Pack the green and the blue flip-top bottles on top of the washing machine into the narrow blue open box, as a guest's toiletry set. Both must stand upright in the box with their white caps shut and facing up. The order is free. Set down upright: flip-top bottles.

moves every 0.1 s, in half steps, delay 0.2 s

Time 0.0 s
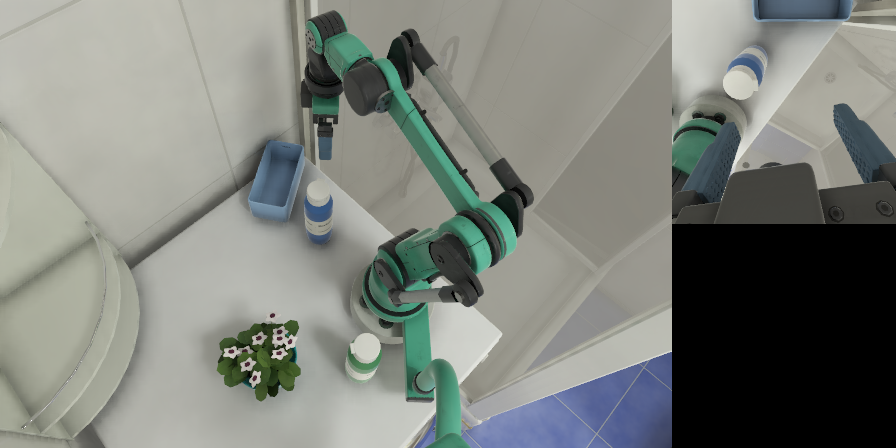C562 R501645367500600500503500600076

hold
R499508492501502502500
R497522480499506503500
R495538464500512504500
R492552450501516508500
R492552450501516508500
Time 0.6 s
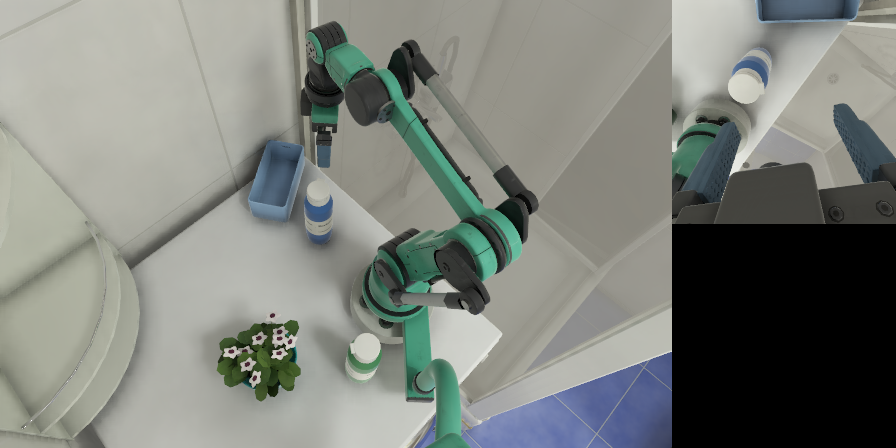C562 R501650363498600500508500600076

R493540460500512506500
R497524475500508504500
R498510490
hold
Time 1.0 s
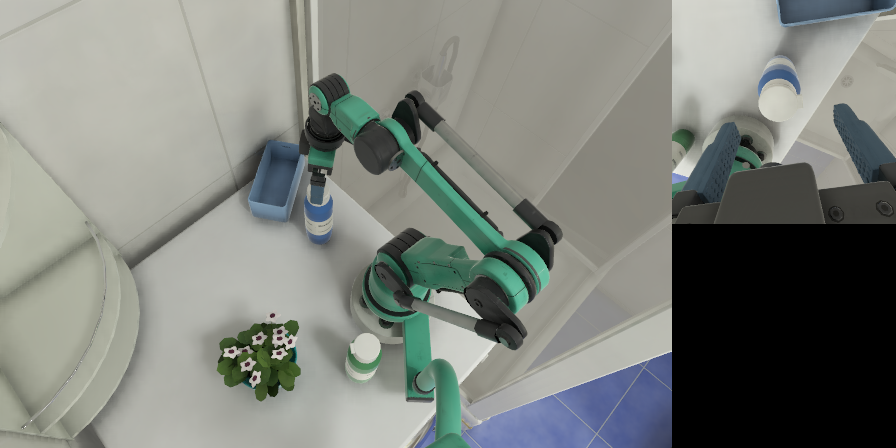C562 R499658354493600501517500598076

hold
R500504500
R500522500
R498544501
R496566501
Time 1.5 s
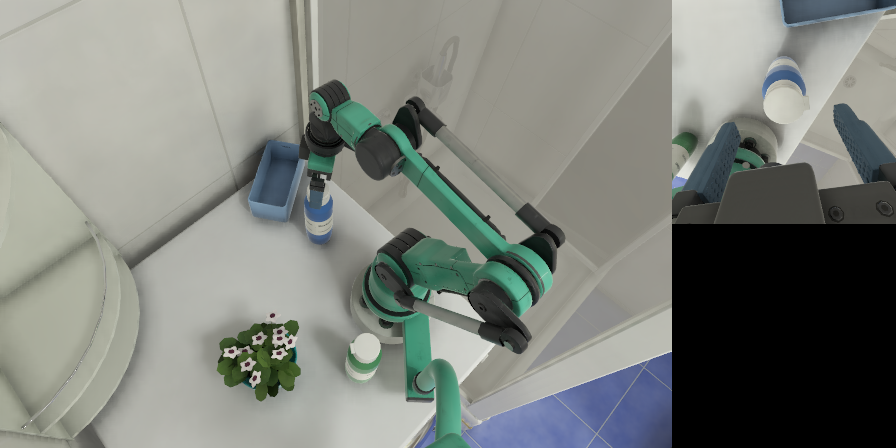C562 R499659354493600501518500598076

R494576500
R496566500
R498544501500500500460
R498524501500500500460
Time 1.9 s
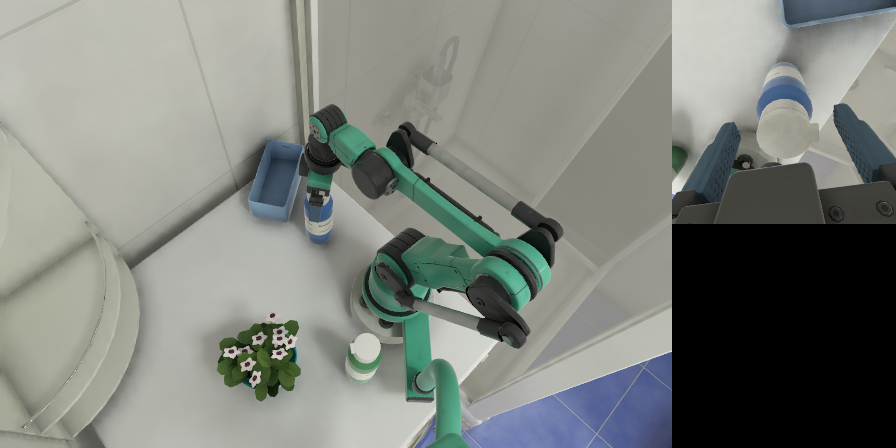C562 R498674354493600501518500598076

R498510501500500500460
hold
R500500500500500500460
R500500500500500500460
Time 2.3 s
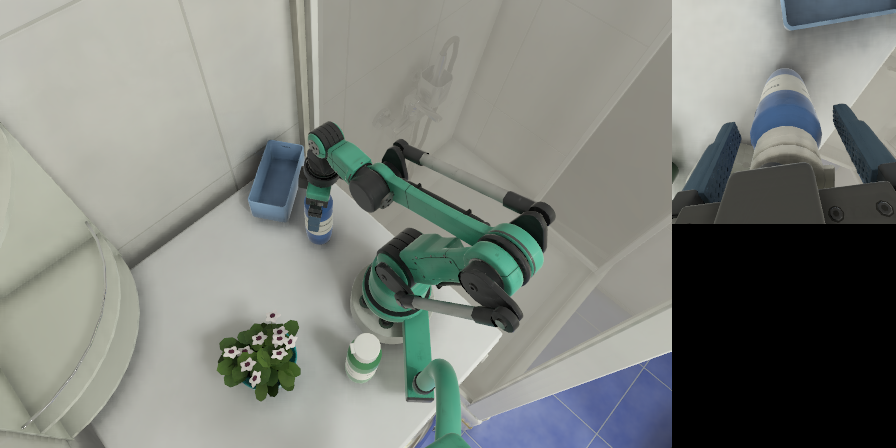C562 R498679354493600501518500598055

R500500500500500500490
R500500500500500500490
R500500500500500500490
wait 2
R500476500
R500448500500502500500
R497426508500512500500
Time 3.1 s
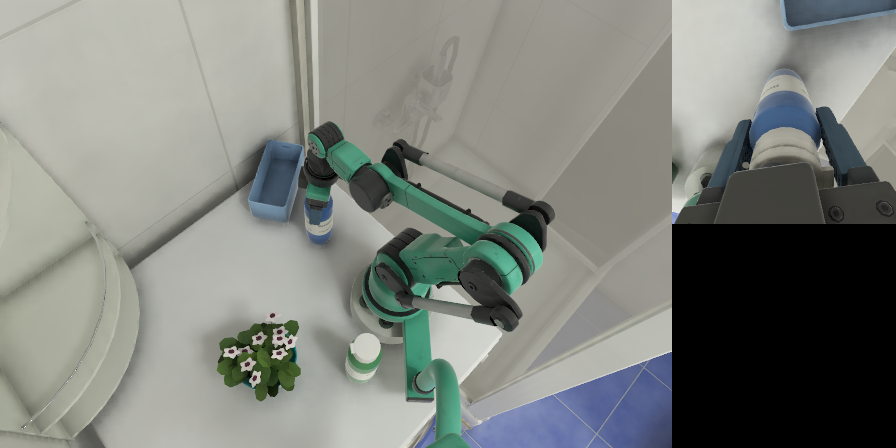C562 R498677354493600501518500598049

R490416519500524500500
R478434543500532500500
R465456565500538500500
R458480576500538500500
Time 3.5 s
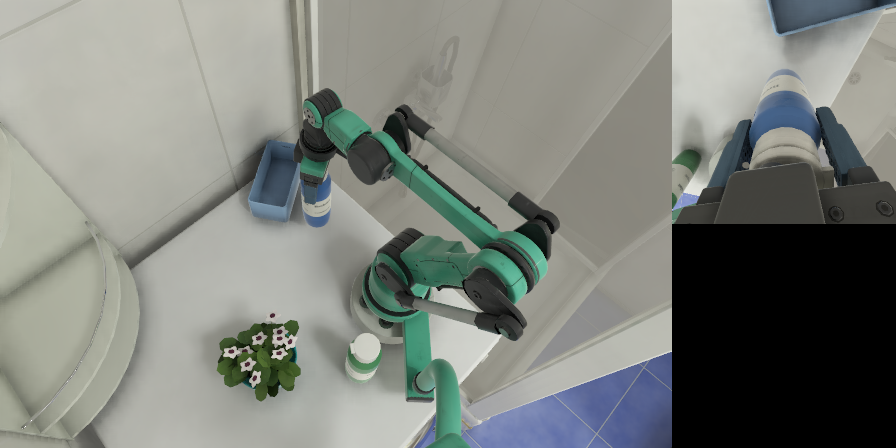C562 R495661359493600502533500594049

R454492582500538500500
R456500581500536500500
R456500581502538499500
R462500570502532499500
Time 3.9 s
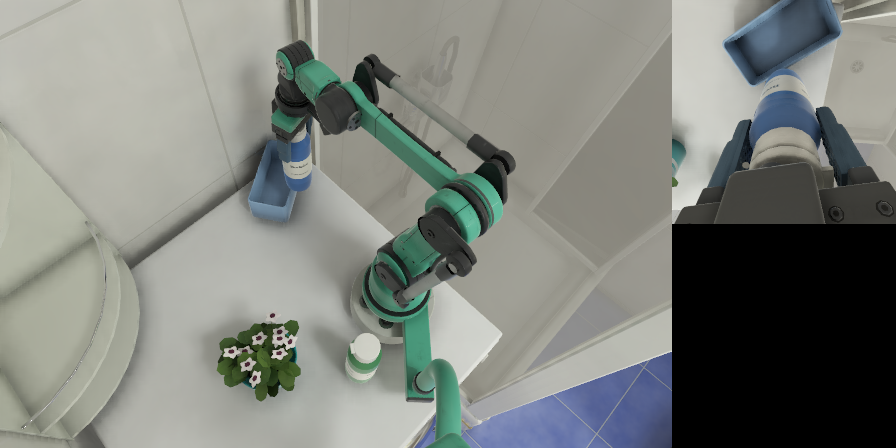C562 R486658376494600503558500581049

R472500556501526502500
R484500532501516502500
R494500511
hold
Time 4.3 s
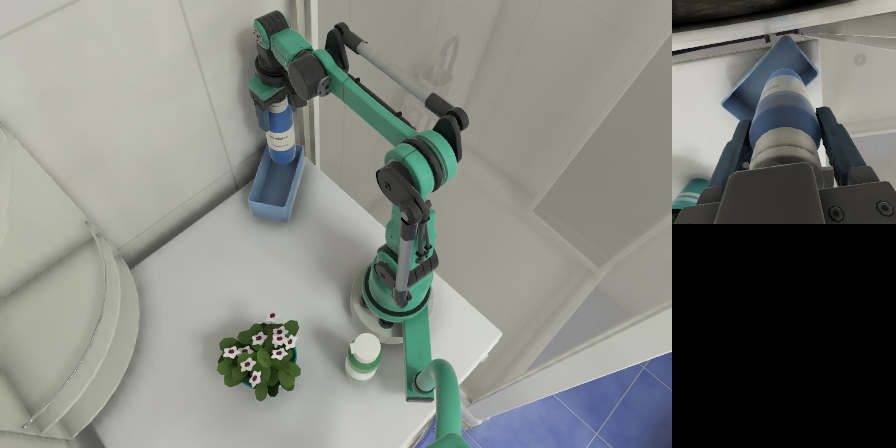C562 R480659388495600505573500569049

hold
R497518499
R496538500
R496554500
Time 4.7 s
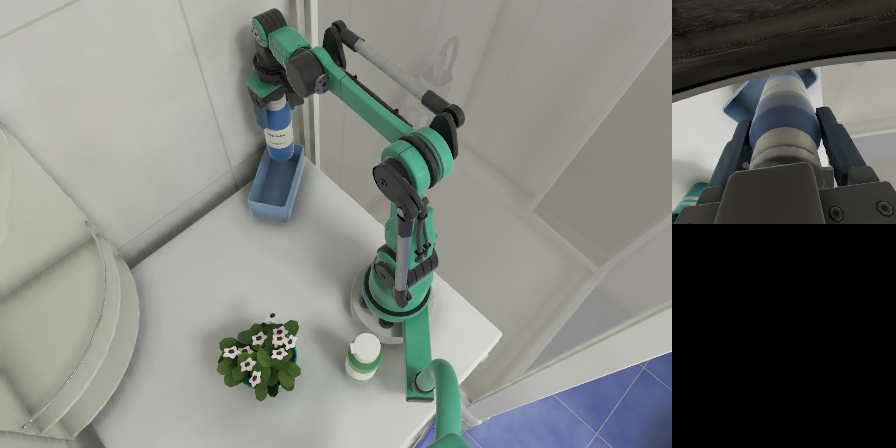C562 R479660388495600505573500569049

R498560501
R500554500
R500544500
R500532500
